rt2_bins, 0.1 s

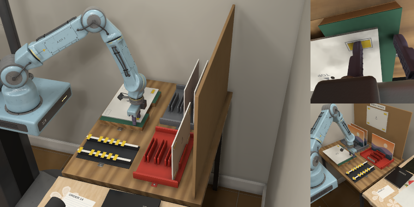R 528 197 46, 0 1 -100, 1 -100 -1, 44. Base. Camera 1089 -1114 1181, -27 75 -60, 95 31 -4

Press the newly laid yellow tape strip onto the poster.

0 128 127 137 128 128 128 98 128 128 128
